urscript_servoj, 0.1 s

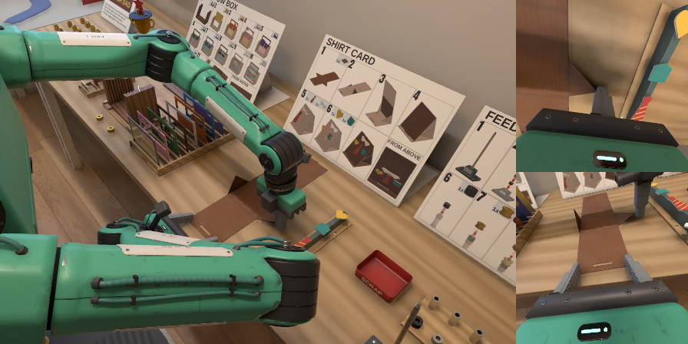R joints 68 11 -129 124 -10 -100 -62, 410 17 16, 85 24 -47, 27 -96 0, 85. L joints 76 10 -98 81 78 -73 -92, 585 -55 19, 2 -8 -100, 26 -96 8, 0. Torso joints 607. Base. Camera 266 -572 751, 33 65 -68, 90 -44 1
servoj([1.1945, 0.1931, -2.2502, 2.1598, -0.1675, -1.7382, -1.0811]) # right
rq_move(59) # right
servoj([1.3256, 0.1771, -1.7024, 1.4101, 1.3620, -1.2825, -1.6113]) # left
rq_move(255) # left
set_torso([0.607])
set_base([0.000, 0.000, 0.0000])

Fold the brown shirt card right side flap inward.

servoj([1.1889, 0.1990, -2.2485, 2.1454, -0.1406, -1.7064, -1.0793]) # right
servoj([1.3615, 0.1631, -1.7078, 1.4068, 1.3946, -1.3706, -1.6057]) # left
set_torso([0.606])
set_base([0.000, 0.000, 0.0004])
